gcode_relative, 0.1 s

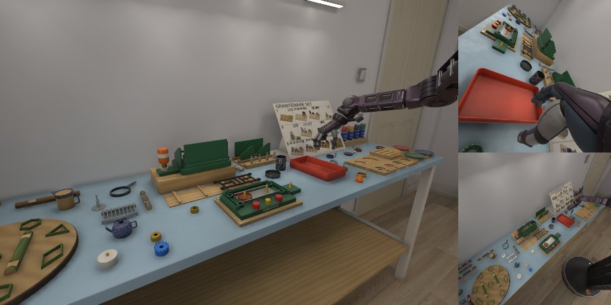R 436 -441 95, 0 0 -100, 82 58 0, 54, tips 12 6 105, 20 73 105, 6 73 105, -9 34 55, -18 33 50. Base. Camera 256 554 355, 54 -79 -29, -82 -57 -1

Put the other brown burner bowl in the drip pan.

G91 G1 X0.0 Y0.0 Z0.0 A0.0 B0.0 C0.0 S54.7
M100 (base) -12.7 -24.9 0.0
